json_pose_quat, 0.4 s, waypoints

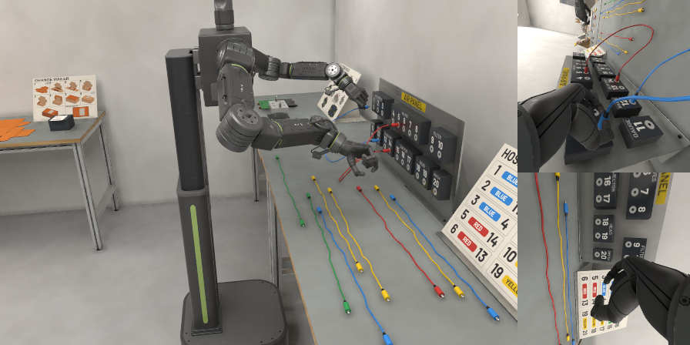R 433 -406 175, 30 -67 -68, 93 35 7, 13, tips 14 21 91, 14 57 92, 6 37 62, -8 34 55, -17 33 50. L 607 185 210, 63 -6 -78, 1 100 -7, 3, tips 14 -27 90, 15 -48 92, 6 -38 53, -9 -36 47, -18 -35 43. Base. Camera 16 -1562 687, 7 92 -38, 99 -10 -5
{"right": {"position": [0.433, -0.406, 0.175], "rotation": [0.349, 0.533, 0.745, -0.201], "gripper": 0.013, "thumb": [0.014, 0.021, 0.091], "index": [0.014, 0.057, 0.092], "middle": [0.006, 0.037, 0.062], "ring": [-0.008, 0.034, 0.055], "little": [-0.017, 0.033, 0.050]}, "left": {"position": [0.607, 0.185, 0.210], "rotation": [0.332, -0.007, 0.943, -0.033], "gripper": 0.003, "thumb": [0.014, -0.027, 0.090], "index": [0.015, -0.048, 0.092], "middle": [0.006, -0.038, 0.053], "ring": [-0.009, -0.036, 0.047], "little": [-0.018, -0.035, 0.043]}, "base": [0.000, 0.000, 0.000]}

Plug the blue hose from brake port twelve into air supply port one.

{"right": {"index": [0.014, 0.058, 0.091], "middle": [0.006, 0.037, 0.063]}, "left": {"position": [0.610, 0.184, 0.210], "rotation": [0.333, -0.008, 0.942, -0.032], "gripper": 0.000, "thumb": [0.015, -0.030, 0.088], "index": [0.016, -0.044, 0.090], "middle": [0.006, -0.038, 0.054], "ring": [-0.009, -0.037, 0.047], "little": [-0.018, -0.034, 0.044]}}
